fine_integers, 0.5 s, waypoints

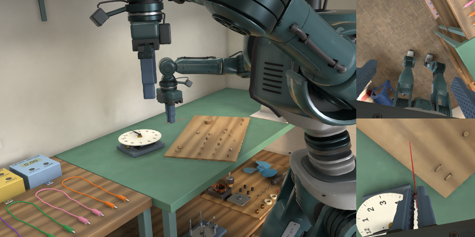R 362 -509 116, -1 -1 -100, -57 82 0, 7. L 392 140 410, 0 0 -100, 0 -100 0, 110. Base. Camera 352 837 571, -1 -95 -32, -100 3 -5
36152,-50941,11610,9396,-29902,57,691,39189,14045,41034,-31414,-1,-19,11000,0,0,0

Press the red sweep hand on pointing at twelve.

46044,-51302,11103,19099,-24934,1421,42,39200,14045,41020,-31421,4,-1,11000,-4,-8,3
